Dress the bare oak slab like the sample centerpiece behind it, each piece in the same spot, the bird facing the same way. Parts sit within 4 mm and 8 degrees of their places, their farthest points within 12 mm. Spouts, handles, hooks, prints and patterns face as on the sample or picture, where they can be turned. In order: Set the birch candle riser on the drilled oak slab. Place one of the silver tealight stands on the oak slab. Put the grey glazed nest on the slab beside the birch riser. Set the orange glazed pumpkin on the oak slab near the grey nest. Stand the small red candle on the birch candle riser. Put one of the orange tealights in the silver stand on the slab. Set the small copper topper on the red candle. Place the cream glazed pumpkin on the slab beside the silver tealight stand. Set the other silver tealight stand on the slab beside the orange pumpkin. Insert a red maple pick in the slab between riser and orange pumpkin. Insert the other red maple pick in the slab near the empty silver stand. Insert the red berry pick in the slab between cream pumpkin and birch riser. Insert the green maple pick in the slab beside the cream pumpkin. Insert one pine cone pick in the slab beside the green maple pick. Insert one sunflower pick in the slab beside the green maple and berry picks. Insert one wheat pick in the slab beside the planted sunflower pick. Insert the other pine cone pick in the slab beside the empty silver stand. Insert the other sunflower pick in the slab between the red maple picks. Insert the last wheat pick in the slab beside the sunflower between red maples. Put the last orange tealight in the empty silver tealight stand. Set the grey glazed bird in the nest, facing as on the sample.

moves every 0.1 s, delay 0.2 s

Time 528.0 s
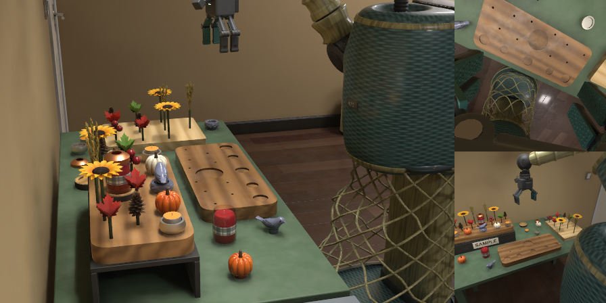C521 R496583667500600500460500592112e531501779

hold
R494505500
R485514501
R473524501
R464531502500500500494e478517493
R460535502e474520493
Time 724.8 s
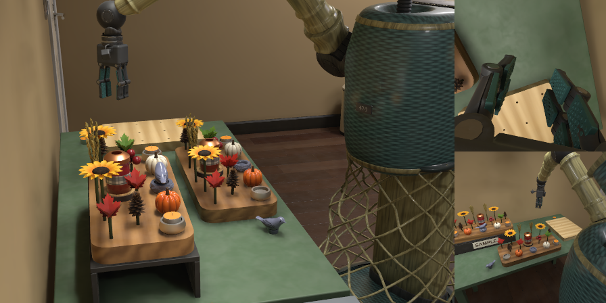C521 R410627712498600492409501542049e518515712

R470519538502512500500e471523511
R472522538502512500500e471524512
R474525538502511500500e472525512
R476528536502511500500e472527512
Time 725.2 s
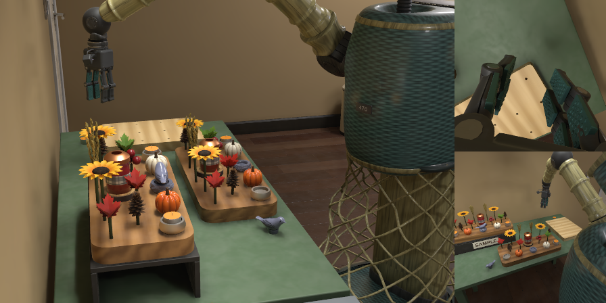C521 R396635729498600496418501558049e505525718

R478530535501511500500e473528512
R479532534501511500500
R480533535501511500500
R480534535502511500500
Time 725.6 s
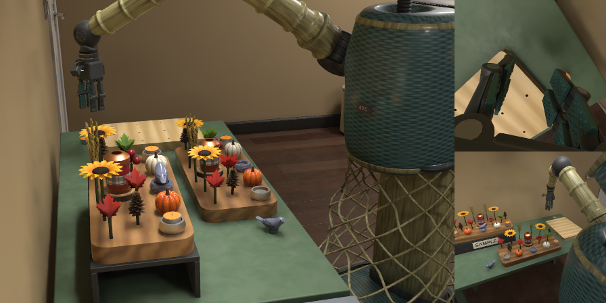C521 R386648744499600498429501571049e492538723

R481533534502511500500
R482532531501510500500e478534515
R487527522500507500500e483529510
R494522512501504500500e490519506
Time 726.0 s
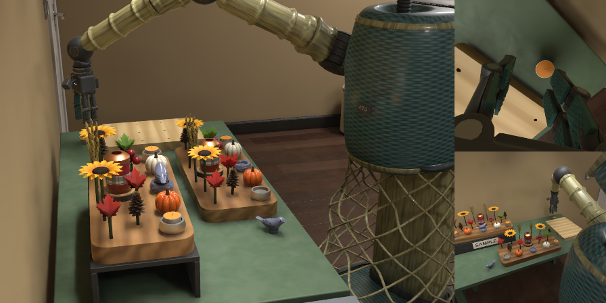C521 R377663759500600500442500581049e481552731

R499511504e496508503
R500501500500500501500e499502500
R501498499
hold
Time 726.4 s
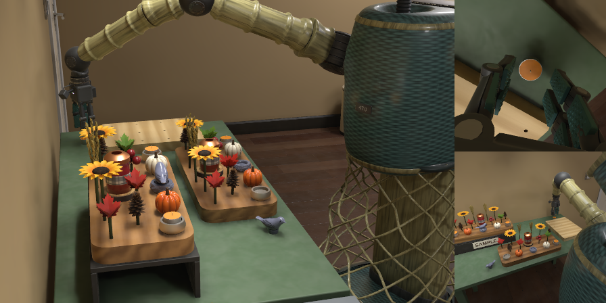C521 R375669763500600500445500583049e478558733

hold
hold
R501498499
R501498498
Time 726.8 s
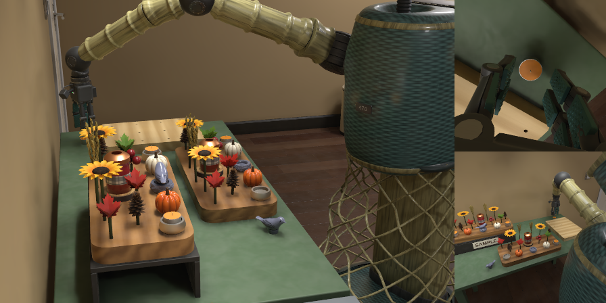C521 R375670763500600500445500583049e478558732

hold
hold
hold
R500508501
R500518501
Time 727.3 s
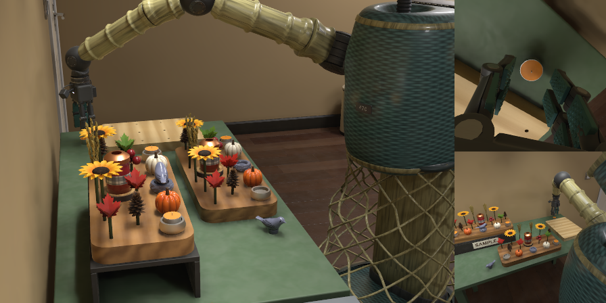C521 R375669762500600500445500583049e478558732

R500522501
R500519500
R501511499
R502505500
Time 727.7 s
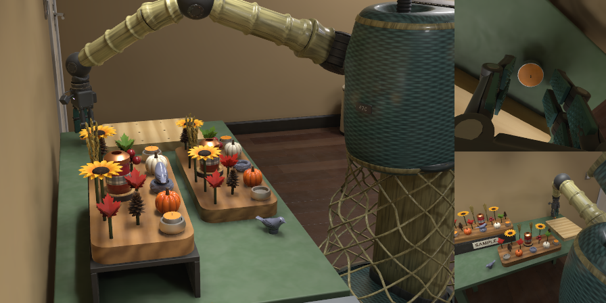C521 R375677763500600500445500583049e476562733

R501501500
hold
R501499500500500500484
R501499500
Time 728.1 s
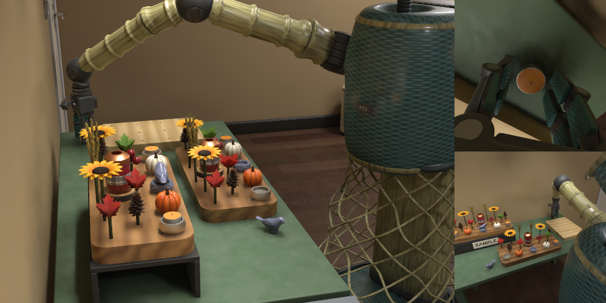C521 R375679763500600500445500583049e476563733

hold
hold
hold
hold
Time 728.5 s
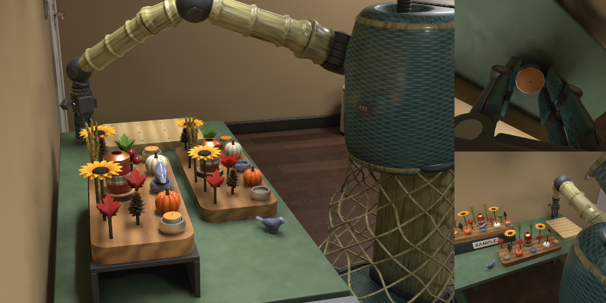C521 R375679763500600500445500583035e476563733

hold
Re499496509
Re499491519
R501500500e500489525
Re499490527
Re500491526
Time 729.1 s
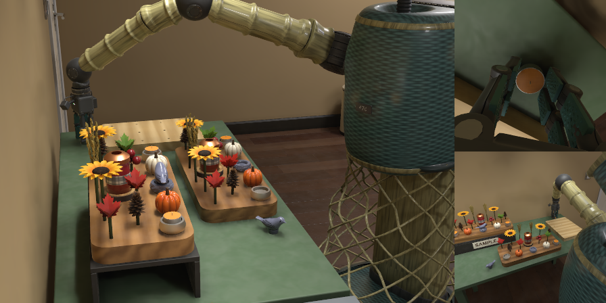C521 R375679763500600500445500583035e476560740

Re499493527
Re500494527
Re499496527
Re500497527
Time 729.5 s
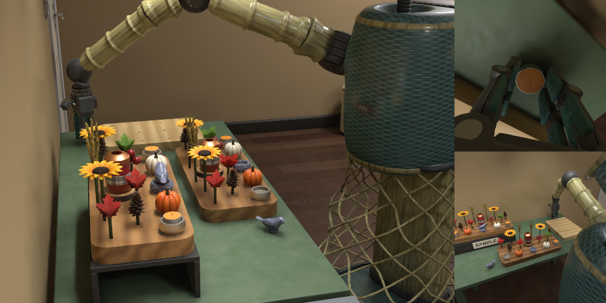C521 R375679763500600500445500583035e475557752

Re499499527
Re500500527
Re500501527
Re500502528
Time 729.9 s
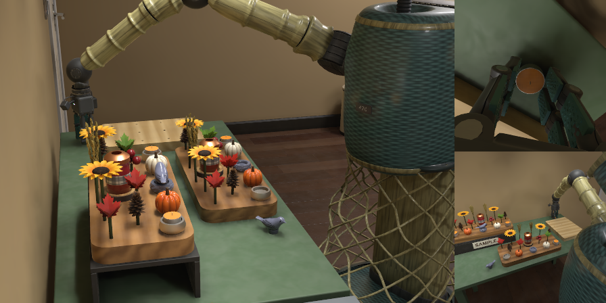C521 R375679763500600501445500583035e475556763

Re499504526
Re500505527
R501500499e500507528
Re501507526
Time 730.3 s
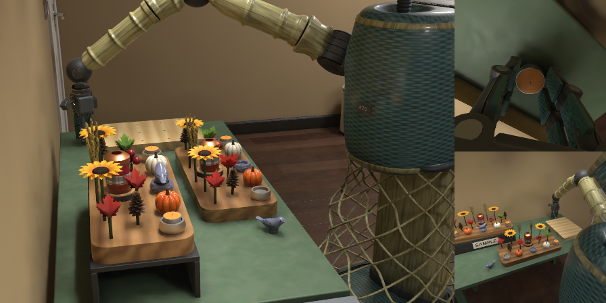C521 R375679763500600500445500583035e476557775

Re501509526
Re500511526
Re500512525
Re501513525
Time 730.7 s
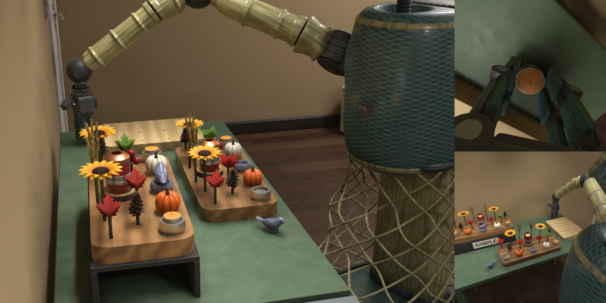C521 R375679763500600500445500583035e476561786

R500500499e501515524
Re501516523
Re501517523
Re501517521
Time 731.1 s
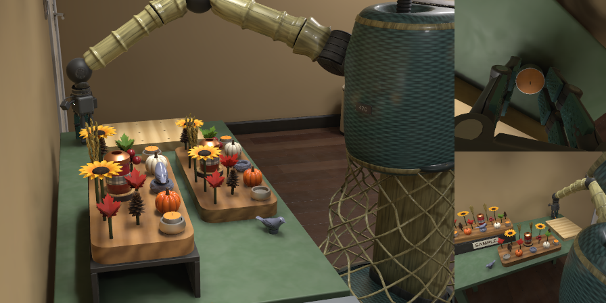C521 R375679763500600500445500583035e476567796

Re501518520
R501501499e502519520
Re501520518
Re502520517
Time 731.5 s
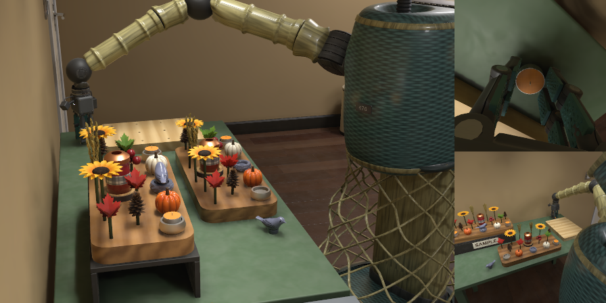C521 R375679763500600500445500583035e477574805

Re501521515
Re501520513
R501500499e501520512
R501492499e502512510
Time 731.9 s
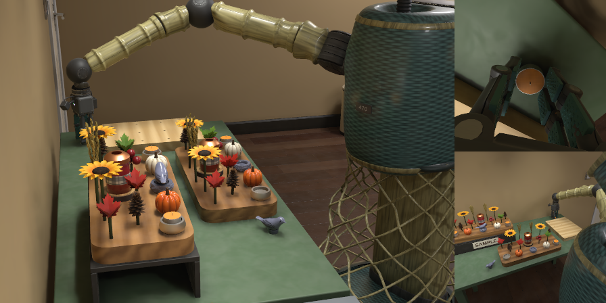C521 R375679763500600501445500583035e477583812

R502480498e503500507
R510469496e508491512
R524465492500501500500e513489521
R537466488500502500500e517490528
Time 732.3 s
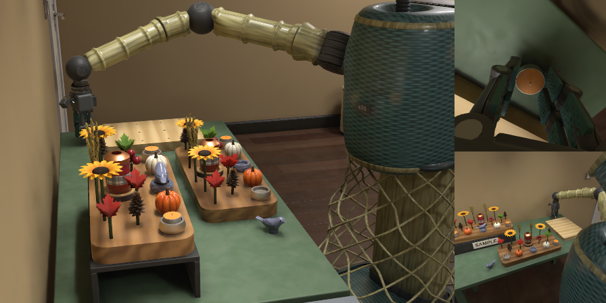C521 R375674763500600500445500583035e479584817

R545469486500502500500e518496531
R548472483500502500500e518501530
R549474482501502499500e516505526
R549474484501502499500
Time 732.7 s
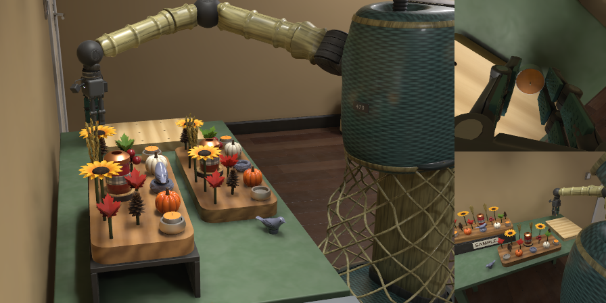C521 R390661759499600500447500585035e488581831

R548475487500502499500
R547476487500502498500
R547477486500503498500
R546479484
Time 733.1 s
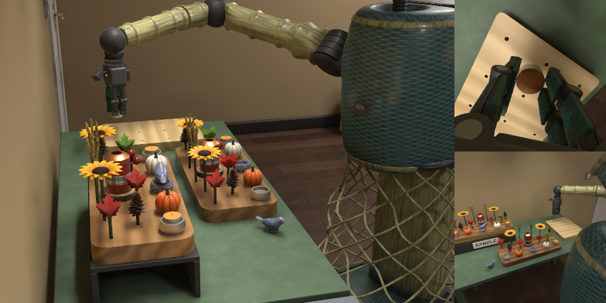C521 R411649753498600500450499586035e494583841

R546482483500502499500
R545484481500502498500
R545487479499503498500
R544490477e501500501
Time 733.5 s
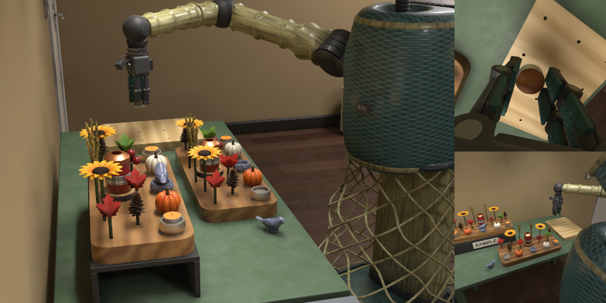C521 R432639746498600501453498588035e498585846

R542492475499502499500e498494496
R543494470500503498500e495487491
R544494465
R543496462500502499500
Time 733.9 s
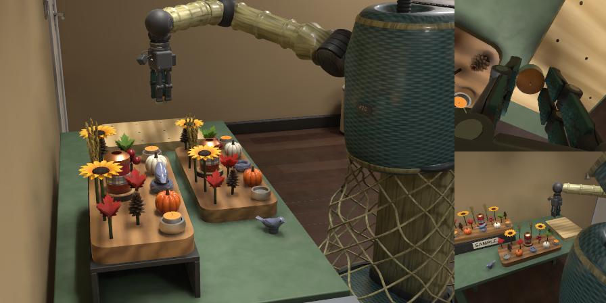C521 R451635736499600500456499590035e498582845

R542498462500502499500
R541500462500502499500e490475476
R539501463499502499500e490475474
R539502463499503499500e491467468
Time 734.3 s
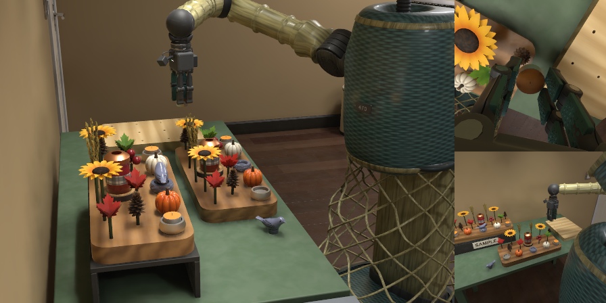C521 R469633720499600501459499591035e494571835

R540501462
R541500461500502499500
R541500462499502499500
R540500463499502499500e494472458
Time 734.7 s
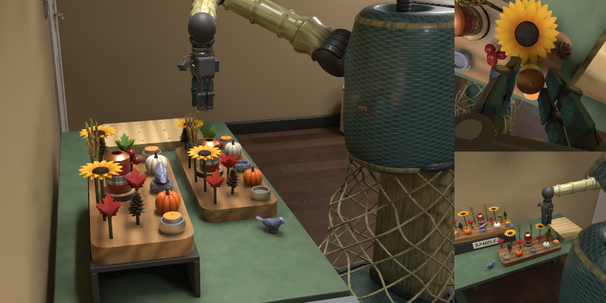C521 R486633704499600501462499593035e490556819

R539500463499502499500e494475454
R540501461500503498500e495475451
R540502461e497475448
R538503460499502499500e498477446
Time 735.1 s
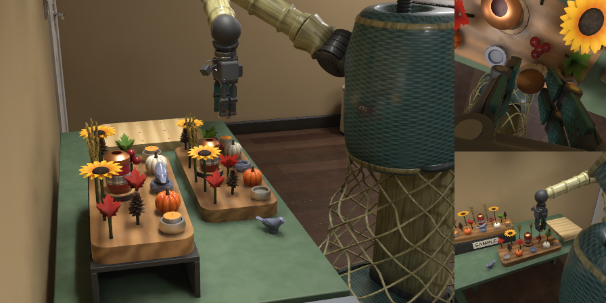C521 R503633688499600501465499594035e488543799

R535505458499503499500e499479443
R531508455499503499500e501484440
R526512453499502499500e502489438
R519516452500502499500e500495438
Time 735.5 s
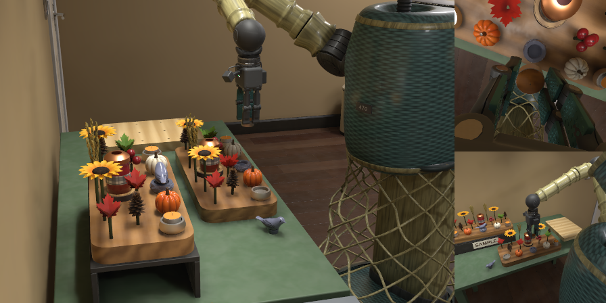C521 R519634670499600501469499595035e488533774

R512520451500503499500e499502439
R504525451499503499500e499508443
R497527452499502500500e498512448
R493528454499502500500e498516451
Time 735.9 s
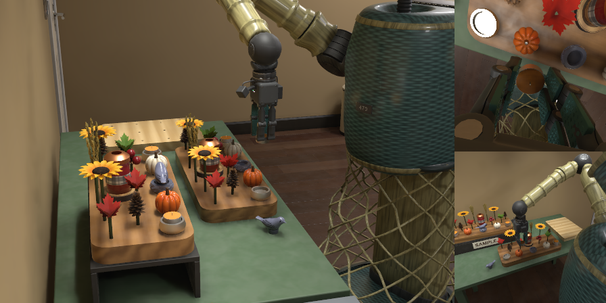C521 R526642650500600501473499596035e489533748

R491528455499502500500e499518454
R493527463499502500500e499517462
R496524477e499514474
R498517489
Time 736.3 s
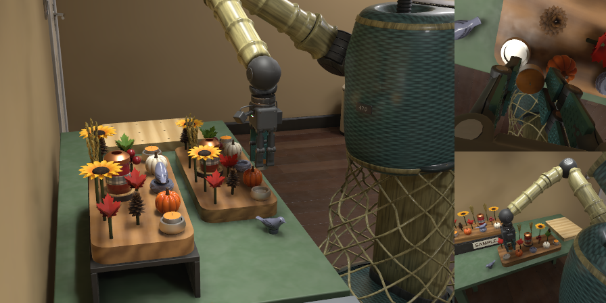C521 R523653630500600501476499597035e489540728

hold
hold
hold
hold
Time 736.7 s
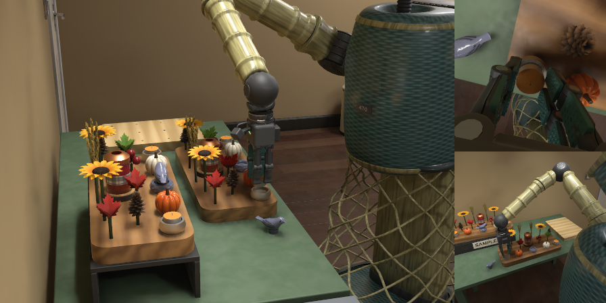C521 R522659626500600500476500597035e488542725

hold
R501501500
R501501501
hold
R500500500
